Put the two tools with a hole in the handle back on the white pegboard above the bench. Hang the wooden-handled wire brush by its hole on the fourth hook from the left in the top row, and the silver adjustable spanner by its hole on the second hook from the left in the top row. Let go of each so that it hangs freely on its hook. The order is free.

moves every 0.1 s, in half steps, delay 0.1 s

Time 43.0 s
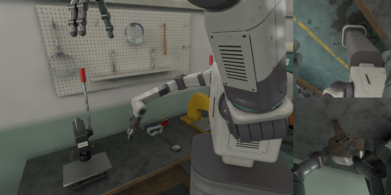C518 R464652500467593518452500412030t500473644i512538647m488503639e562565530 L465489362500600500530500595126t500575645i512426647m488426647e521474300

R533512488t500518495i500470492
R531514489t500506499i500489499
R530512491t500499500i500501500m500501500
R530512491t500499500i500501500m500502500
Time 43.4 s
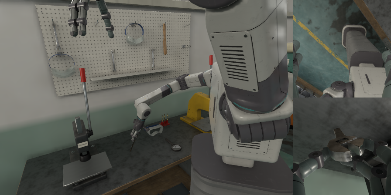C518 R471655497467592518452500412031t500473644i512539647m488503639e566566531 L465489362500600500530500595126t500575645i512426647m488426647e521474300

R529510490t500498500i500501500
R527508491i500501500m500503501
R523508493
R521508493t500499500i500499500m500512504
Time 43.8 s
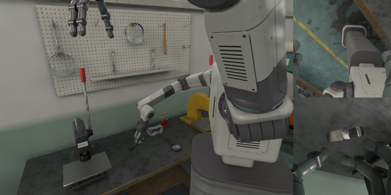C518 R477658495467593518452500412036t500470644i512541647m488505640e570567532 L465489362500600500530500595126t500575645i512426647m488426647e521474300

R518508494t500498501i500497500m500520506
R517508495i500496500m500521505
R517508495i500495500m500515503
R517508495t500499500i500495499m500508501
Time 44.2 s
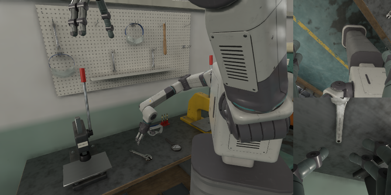C518 R481660495467593518452500412046t500469645i512538647m488524645e571567533 L465489362500600500530500595126t500575645i512426647m488426647e521474300

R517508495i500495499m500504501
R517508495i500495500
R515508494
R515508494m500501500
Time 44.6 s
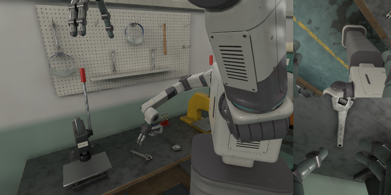C518 R484663494467593518452500412046t500468645i512533647m488530646e572568533 L465489362500600500530500595126t500575645i512426647m488426647e521474300

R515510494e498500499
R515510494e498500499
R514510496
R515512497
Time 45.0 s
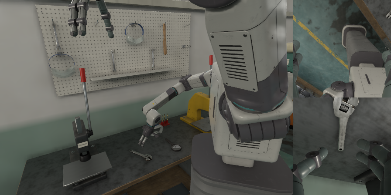C518 R486665493467593518452500412046t500468645i512531647m488531646e573568533 L465489362500600500530500595126t500575645i512426647m488426647e521474300

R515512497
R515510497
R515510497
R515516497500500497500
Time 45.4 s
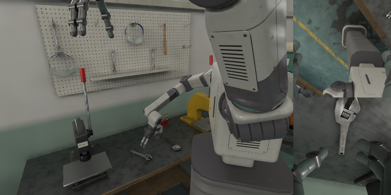C518 R489668492467593518452500412046t500468645i512531647m488531646e574569533 L465489362500600500530500595126t500575645i512426647m488426647e521474300

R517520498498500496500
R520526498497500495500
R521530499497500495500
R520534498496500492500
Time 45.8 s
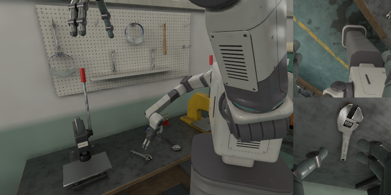C518 R493673492470594517452500412046t500468645i512531647m488531646e575571532 L465489362500600500530500595126t500575645i512426647m488426647e521474300

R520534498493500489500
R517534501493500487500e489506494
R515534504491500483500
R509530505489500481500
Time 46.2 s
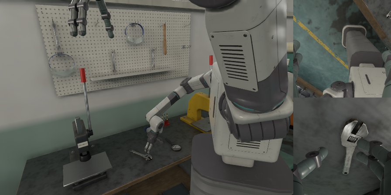C518 R496680492477596513452500412046t500468645i512531647m488531646e574573531 L465489362500600500530500595126t500575645i512426647m488426647e521474300

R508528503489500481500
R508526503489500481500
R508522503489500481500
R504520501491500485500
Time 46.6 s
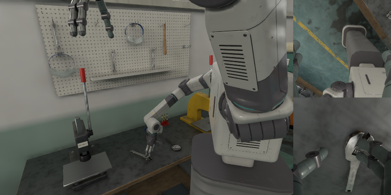C518 R498688493492600505452500412046t500468645i512531647m488531646e570576529 L465489362500600500530500595126t500575645i512426647m488426647e521474300

R506518502494500488500
R508520503498500493500
R509520505499500494500
Ri500503502m500501501
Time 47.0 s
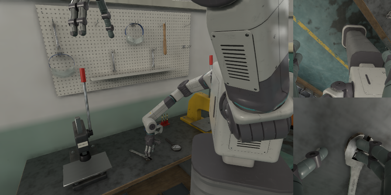C518 R498689492498600499452498412044t500468645i512529645m488530645e569578528 L465489362500600500530500595126t500575645i512426647m488426647e521474300

Rm500502502
R512520504i500504502
hold
R512518504i500505503
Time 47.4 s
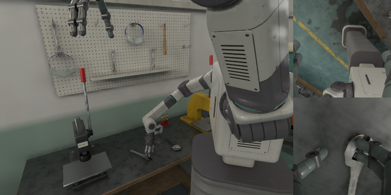C518 R498689493498600498452497412045t500468645i512529645m488530645e569578528 L465489362500600500530500595126t500575645i512426647m488426647e521474300

R510514503m500503502
R510506503t500497500i500509503m500506502
R507496501t500491500i500516502m500513502
R504486495505500497500t500489500i500520501m500517501
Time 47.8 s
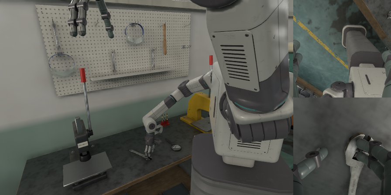C518 R498688493499600498452498412047t500467645i512531646m488532646e569577528 L465490362500600500530500595126t500575645i512426647m488426647e521474300

R493482487505504497500i500519500m500516500
R484482482504508498500i500505499m500507499
R479486481504510498500i500496499m500498499
R480490484504510498500i500493499m500494499
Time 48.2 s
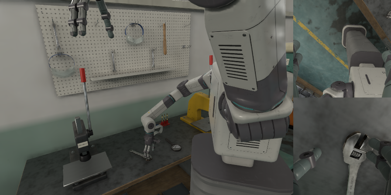C518 R496686491501600501448501414075t500457645i512549647m488548647e566577527 L465489362500600500530500595126t500575645i512426647m488426647e521474300

R483492486504508498500
R489496491
hold
hold
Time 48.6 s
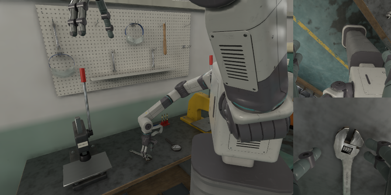C518 R493685488502600503445503417070t500457645i512543646m488543646e563578525 L465489362500600500530500595126t500575645i512426647m488426647e521474300

R503496500
hold
hold
R501500498499502502500
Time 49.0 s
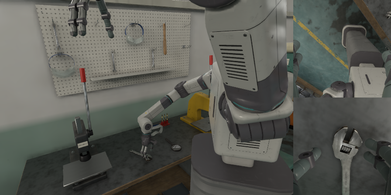C518 R493685488502600503445503417070t500457645i512543646m488543646e563578525 L465489362500600500530500595126t500575645i512426647m488426647e521474300

R500504497
R497510495499504502500
R495512493498504503500
R497516495498504503500
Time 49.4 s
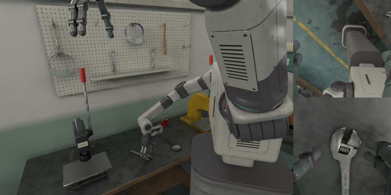C518 R492687488501600501443501418070t500457645i512543646m488543646e562579524 L465489362500600500530500595126t500575645i512426647m488426647e521474300

R498516496498504503500
R500516497
R501514498
R503512500
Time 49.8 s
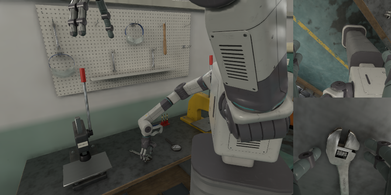C518 R491691487500600500441500419070t500457645i512543646m488543646e562581523 L465489362500600500530500595126t500575645i512426647m488426647e521474300

R501506498
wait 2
R502500501t500503500i500497500m500497500
Rt500505500i500495500m500495500
Ri500495500
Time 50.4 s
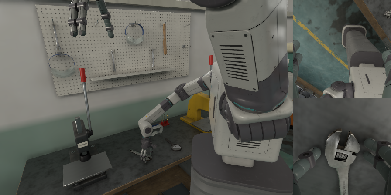C518 R491692487499600500441499419067t500458645i512542646m488542646e562582522 L465489362500600500530500595126t500575645i512426647m488426647e521474300

R503500500501500498500t500505500i500495500m500495500
Rt500505500i500495500m500495500
Rt500505500i500495500m500495500
Rt500500501i500495500m500495500
